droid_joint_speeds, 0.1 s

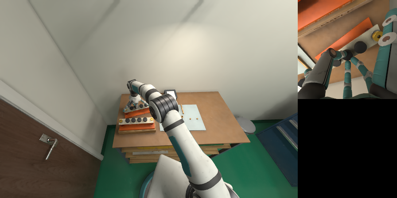R joints -51 64 56 0 60 12, 505 551 962, 0 0 -100, 78 63 0, 20, tips 0 -16 146, 113 -37 129, 10 16 148, -10 17 148, -110 -36 132. Torso joints 795. Base. Camera 14 221 1738, 60 25 -76, 39 -92 0

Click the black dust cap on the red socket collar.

[-0.10, 0.03, -0.12, 0.00, 0.09, 0.10, 0.86, 0.000, 0.000, 0.000, 0.000, 0.000, 0.000, -0.003, -0.023, -0.017, 0.002, -0.036, -0.017, 0.000, 0.000, 0.000, 0.001, 0.000, 0.000, 0.00]
